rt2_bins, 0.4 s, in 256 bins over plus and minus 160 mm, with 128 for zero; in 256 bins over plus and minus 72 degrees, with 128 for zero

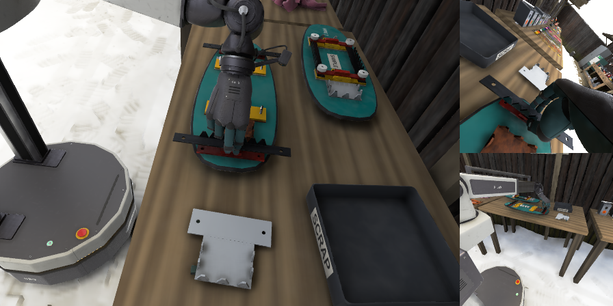R 703 -247 921, -1 0 -100, -4 -100 0, 17, tips 15 31 121, 24 63 123, 7 64 123, -8 28 64, -17 31 56. Base. Camera 684 -661 1338, 3 68 -73, 99 7 10

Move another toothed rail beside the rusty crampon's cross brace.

0 128 128 120 128 128 128 248 128 128 128 128 128 128 128 128 128 128 128 128 128 128 128 128 128 128
